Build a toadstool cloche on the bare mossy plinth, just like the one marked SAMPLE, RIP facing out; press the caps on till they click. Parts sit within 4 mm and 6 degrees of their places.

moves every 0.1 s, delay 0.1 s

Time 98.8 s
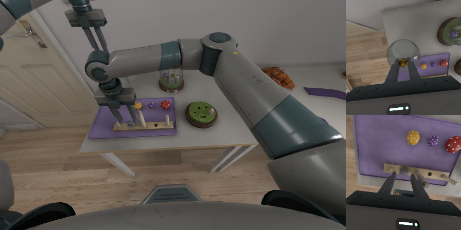C552 R449614332500600500600500505052e533543343 L416573402500600499600500505027e388520322 E497552

hold
hold
R502511500
R502522500
R502530500
R501527499
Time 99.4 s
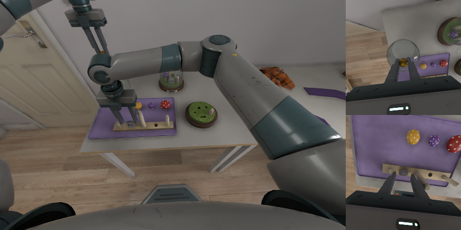C552 R450619333500600500600500505052e534547343 L416573402500600499600500505027e388520322 E497552

R501517499
hold
hold
R501499499501500500460
R501499499500500500460
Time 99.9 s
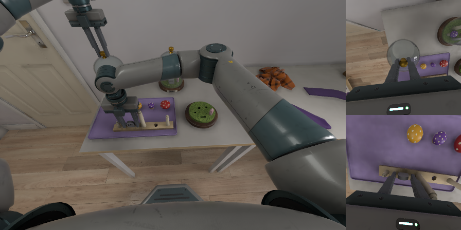C552 R450625332500600500600500505052e534550343 L416573402500600499600500505027e388520322 E497552

R501499499500500500460
R501499499500500500490
R501497499500500500490
R501487499500500500490e500491500 Le504502504
R501474499
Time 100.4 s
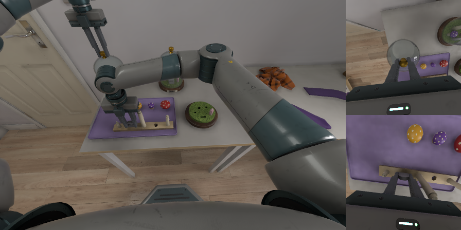C552 R450625332500600500600500505035e534549343 L416573402500600499600500505027e388520322 E497552

R502457499
R504445499
R507437499
R511434500
R518436501e516462498
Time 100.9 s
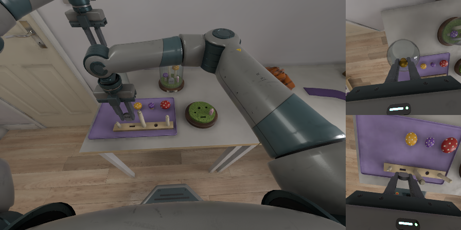C552 R451604333500600500600500505035e536535343 L416573402500600499600500505027e388520322 E497552

R527440502500500500500
R539454504
R550469505
R559484506
R565493507
